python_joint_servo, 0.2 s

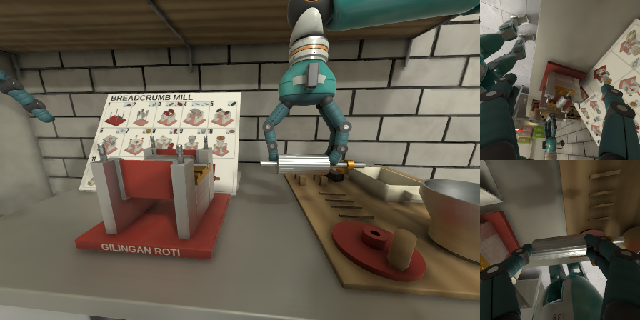R joints 95 73 -74 107 -72 90 -5, 420 -230 126, -11 5 -99, -51 -86 1, 78, tips 0 -50 145, 12 44 147, -12 46 147. L joints 83 61 -45 79 -72 99 34, 516 204 195, -6 -42 -91, 99 -13 0, 126, tips 0 75 146, 12 -74 147, -12 -74 147. Torso joints 480. Base. Head -20 14. Camera 196 -32 185, 91 -33 -24, -34 -94 0
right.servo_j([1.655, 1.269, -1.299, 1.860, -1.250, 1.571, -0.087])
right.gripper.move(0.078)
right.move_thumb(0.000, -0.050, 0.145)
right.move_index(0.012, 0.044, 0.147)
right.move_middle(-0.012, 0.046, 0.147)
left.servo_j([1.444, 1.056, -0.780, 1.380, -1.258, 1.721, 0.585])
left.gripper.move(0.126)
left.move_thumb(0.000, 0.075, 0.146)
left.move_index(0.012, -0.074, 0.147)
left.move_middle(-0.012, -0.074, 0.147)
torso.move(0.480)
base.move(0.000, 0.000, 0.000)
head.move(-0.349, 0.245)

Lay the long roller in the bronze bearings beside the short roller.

right.servo_j([1.745, 1.125, -1.309, 1.770, -1.216, 1.603, -0.012])
right.gripper.move(0.063)
right.move_thumb(0.000, -0.013, 0.139)
right.move_index(0.012, 0.015, 0.142)
right.move_middle(-0.012, 0.016, 0.142)
left.servo_j([1.443, 1.058, -0.779, 1.381, -1.257, 1.720, 0.585])
left.move_index(0.012, -0.074, 0.146)
left.move_middle(-0.012, -0.073, 0.147)
